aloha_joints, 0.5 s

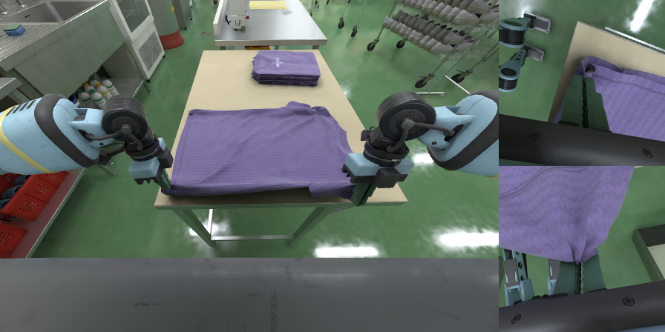R joints 113 59 -90 121 -78 98 60, 362 -269 900, -33 -2 -94, 4 -100 0, 5. L joints 107 53 -86 116 -90 92 160, 422 235 867, -15 -1 -99, 98 12 -15, 2. Torso joints 396. Base. Head 0 55. Camera 190 0 1289, 57 0 -82, 0 -100 0
[1.863, 0.918, -1.507, 2.023, -1.575, 1.601, 2.797, 0.02, 1.965, 1.036, -1.564, 2.117, -1.356, 1.706, 1.054, 0.04, 0.396, 0.000, 0.000, 0.000, 0.000, 0.961]

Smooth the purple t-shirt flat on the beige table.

[1.890, 0.826, -1.492, 1.801, -1.499, 1.666, 2.651, 0.04, 2.021, 0.895, -1.575, 1.827, -1.314, 1.774, 0.917, 0.00, 0.394, 0.000, 0.000, 0.000, 0.000, 0.960]
